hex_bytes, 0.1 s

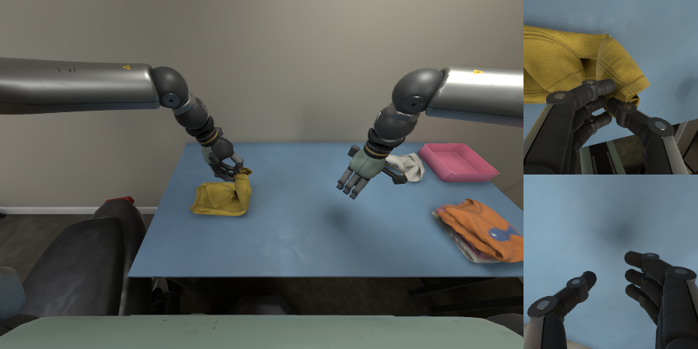R 293 449 342, -1 100 0, -77 -1 -64, 34, tips 0 -27 145, 23 25 147, 0 25 146, -23 25 147. L -93 440 392, 33 94 1, 94 -33 0, 0, tips 0 4 143, 23 -4 144, 0 -12 147, -23 -4 144. Base. Head 0 49. Camera 602, 0 75 66, 100 0 0

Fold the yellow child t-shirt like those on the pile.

800800800800800800BBE8008008008008008008008008008008008008027F97F8800800800FFF800800800800800800800812807800800800800800800800800
